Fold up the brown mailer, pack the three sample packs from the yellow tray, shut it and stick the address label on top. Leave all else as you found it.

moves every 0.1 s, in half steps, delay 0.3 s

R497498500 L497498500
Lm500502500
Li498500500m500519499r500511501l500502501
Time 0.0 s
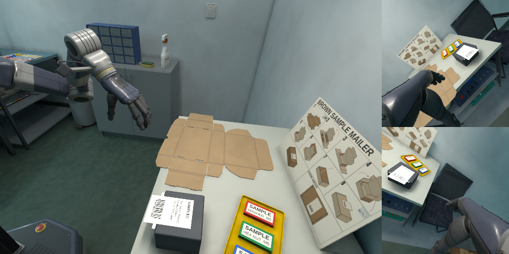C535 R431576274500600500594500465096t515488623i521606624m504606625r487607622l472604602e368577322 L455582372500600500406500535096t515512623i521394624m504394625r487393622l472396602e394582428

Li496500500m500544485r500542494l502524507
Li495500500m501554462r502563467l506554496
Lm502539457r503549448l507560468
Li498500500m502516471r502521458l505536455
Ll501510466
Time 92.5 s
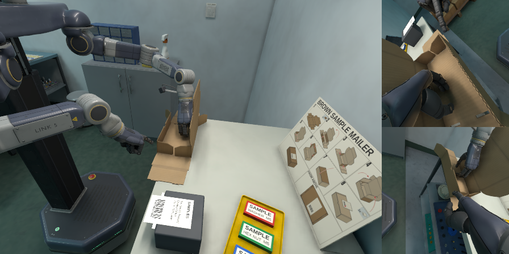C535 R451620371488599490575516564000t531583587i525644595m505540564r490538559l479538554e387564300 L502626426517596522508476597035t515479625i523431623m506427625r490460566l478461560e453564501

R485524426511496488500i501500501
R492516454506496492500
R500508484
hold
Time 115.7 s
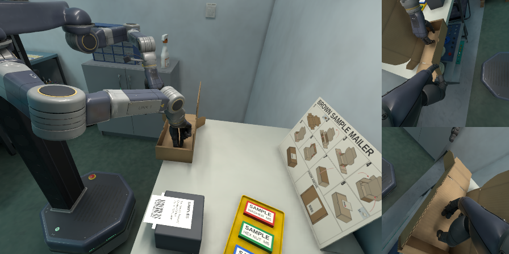C535 R495625396508595471519527594036t515521624i523572625m506573625r490540566l479539559e436551332 L456604465476592530442462572000t531417587i527357597m505463567r490462559l479462554e423544541

Ri501502500
R499504498
R499508498
R499514498
R497518497i500503501
R496522495
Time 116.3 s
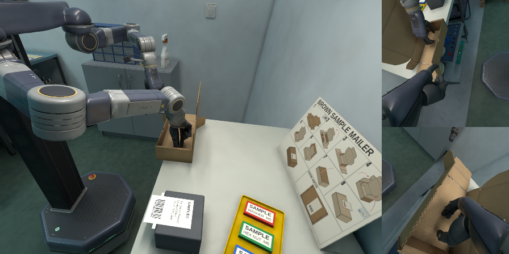C535 R495625396508595471520527594036t515521624i524572625m506573625r490540566l479539559e436551332 L456604466476592530442462572000t531417587i527357597m505460564r490462559l479462554e423544541

R498528494i501506502
R498530491i501509503
R498532488i502511503 L500500497
R497532487i502514504m501504501
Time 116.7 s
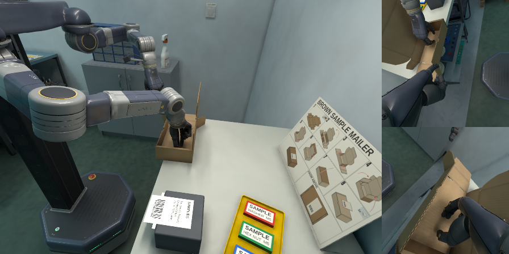C535 R495626397509596472520526595033t515521624i523567623m506571625r490540566l479539559e436553332 L456604466476592530442462572000t531417587i527357597m505460564r490462559l479462554e423544541

Ri502516504
Ri502519504m501506501
Ri502521504m501506502
Ri502522504m500506502
R496534485i503524504m500506502 L502514496
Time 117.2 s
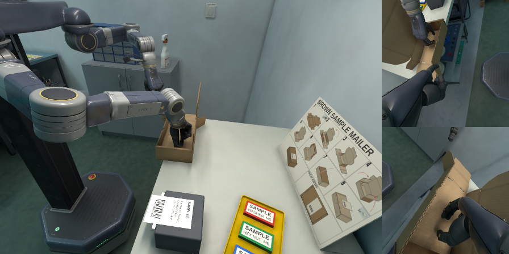C535 R495626398509596473520525595030t515521624i523564623m506570624r490540566l479539559e436554332 L456604466476593530442462572000t531417587i527357597m505460564r490462559l479462554e423544541

Ri503525504m500506502 L502538496498496501500
Ri503526504m500507503 L503556495498494501500
R497536487 L503560495500494500500
R497538487i503527503 L517546504499496498500
R497538487i503528502 L541518520
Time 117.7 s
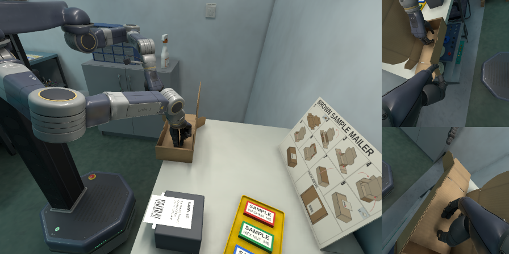C535 R495626397509596473520524595032t515521624i523565623m506571624r490540566l479539559e436554332 L456608465476593529442462572000t531417587i527357597m505460564r490462559l479462554e423547541

Ri503529502m500506502 L560500528502502499500
Ri503530502 L570494517504510502500e525486486
Ri503530501 L572492502505518503500
Ri504531501 L572492486505524503500i499499499
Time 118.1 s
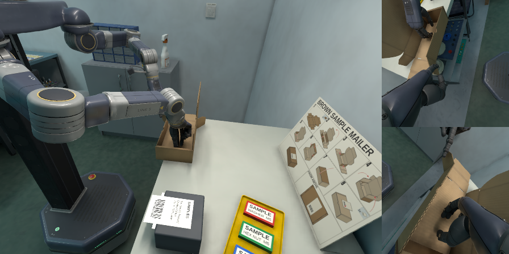C535 R495626397509596474520524595033t515521624i523566624m506572625r490540566l479539559e436554332 L460617467475593527439463570000t531417587i527357597m505460564r490462559l479462554e423552541

R498536488i504532501 L569494473505526503500i498498499
Ri504533501 L560496460505528503500i497498499
Ri504533500 L547498447508530504500i497498498
L531498437508532504500i498497496e555488435
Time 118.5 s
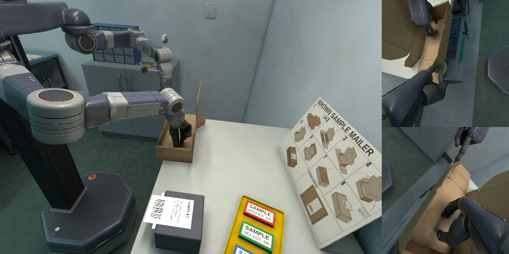C535 R495626397509596474520524595034t515521624i523567624m507573625r490540566l479539559e436554332 L475616469477591534449459576000t531417587i527357598m505460564r490462559l479462554e431551535

Ri504534500 L505500435507532502500i502495493
R496536493m499504502 L479502442507532502500i505495493
R496534493i504534500m499503502 L474502460506524500500i508495493
Ri504534500 L486502480503510500500i509496493
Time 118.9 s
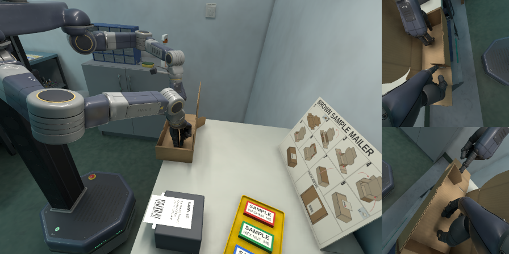C535 R495625397509596474519524595035t515521624i523568624m507574625r490540566l479539559e436554332 L485615459483589543469454583000t531417587i524357598m505460564r490462559l479462554e444550521

Li508496493
Ri503534499m499502501 Li507496493
Li504496492
Ri503535499m499501501 Li501498496
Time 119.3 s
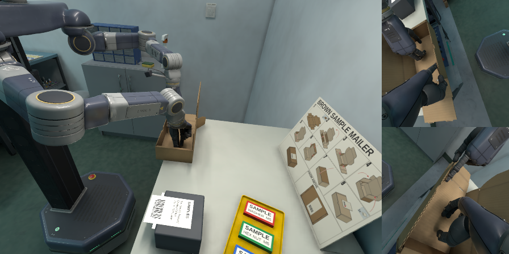C535 R495625396509596474519524595035t515521624i524569624m506574625r490540566l479539559e436554331 L481615450490587549483450585000t531417587i528352592m505460564r490462559l479462554e449549515

Ri503534500m500501502 Li497500500
L498500501i495501501
Rm500500502 Li495501502
Ri503533500 L511498517497500500500i497501501
